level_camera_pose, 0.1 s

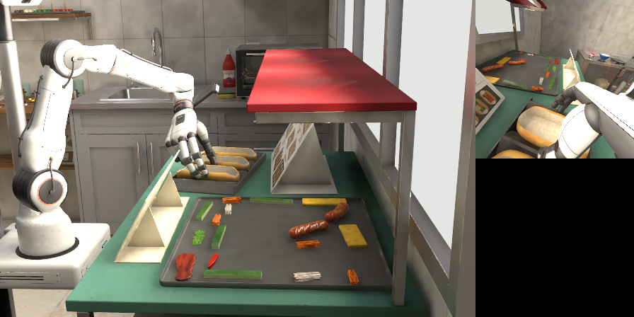R -106 482 1641, 41 91 -12, -27 0 -96, 96, tips 21 6 177, 34 125 178, 9 121 177, -14 56 89, -31 55 82. Base. Camera 540, -1 27 96, 100 2 0
R474621660541591488473500404096t500500500i500500500m500500500r500500500l500500500 B500500500

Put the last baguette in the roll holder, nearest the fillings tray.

R473621660540591488473500404104t500499500m500515501r500501503l501500503
